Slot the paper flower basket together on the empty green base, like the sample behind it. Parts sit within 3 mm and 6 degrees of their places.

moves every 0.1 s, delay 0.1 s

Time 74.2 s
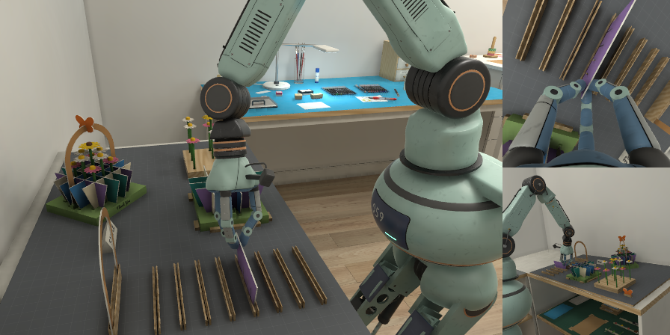C525 R495607401508594466403500477004t500491648i509506648m492506648e540478434

Rt500521489i478487485m520488485
Rt500527484i471483477m525484477
R500498500t500525484i474483478
R499490501500499500500i473483478
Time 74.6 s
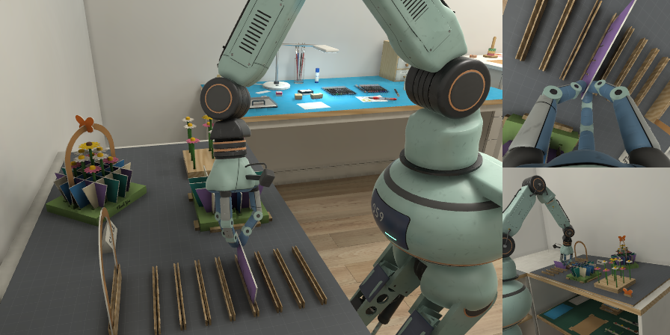C525 R495607401508594467403500477000t500493647i506505646m495505646e540478434

R498482503500497500500
R496479509500491499500
R493478515500485500500m526484477
R491481518500482500500
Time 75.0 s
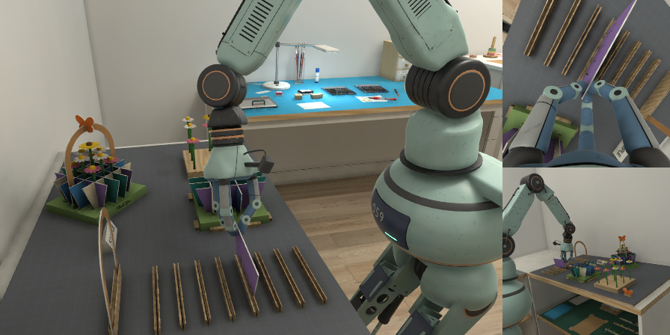C525 R494601403510594467405500470000t500493646i505505646m495505646e542475436

R490485519501482500500
R490487520501482499500
R489488521500482499500
R489490521500482500500
